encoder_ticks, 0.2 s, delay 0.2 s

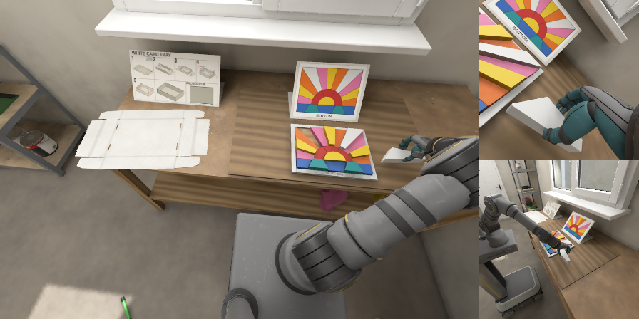R joints 56 44 2 81 44 38 -81, 448 -388 87, 0 -1 -100, 100 -9 0, 37, tips 13 14 105, 18 64 105, 3 62 105. Torso joints 475. Base. Camera 7 164 692, 51 5 -86, 10 -100 0
2683,2547,2076,2965,2549,2480,1128,37,13,14,105,18,64,105,3,62,105,475,0,0,2048

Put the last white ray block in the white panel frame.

2360,2360,1945,3248,2517,2206,1523,22,13,25,103,18,57,104,3,59,105,475,0,0,2048
